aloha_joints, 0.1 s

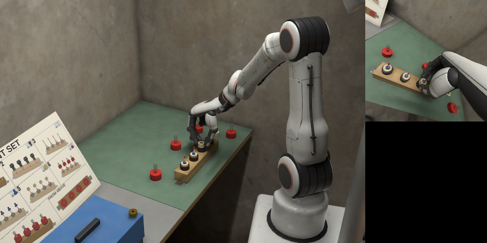R joints 56 8 128 53 30 -94, 425 -353 82, 3 3 -100, 94 -35 1, 18, tips 22 46 176, 34 87 178, 9 84 178, -14 59 85, -30 57 77. Torso joints 568. Base. Camera 115 1012 959, 24 -84 -49, -96 -27 -1
[0.978, 0.133, 2.228, 0.927, 0.527, -1.643, 0.13, 0.022, 0.046, 0.176, 0.034, 0.087, 0.178, 0.009, 0.084, 0.178, -0.014, 0.059, 0.085, -0.030, 0.057, 0.077, 0.568, 0.000, 0.000, 0.000]

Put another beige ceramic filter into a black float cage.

[0.980, 0.143, 2.234, 0.958, 0.519, -1.674, 0.11, 0.022, 0.047, 0.176, 0.034, 0.086, 0.178, 0.009, 0.083, 0.178, -0.014, 0.059, 0.085, -0.030, 0.057, 0.077, 0.568, 0.000, 0.000, 0.000]
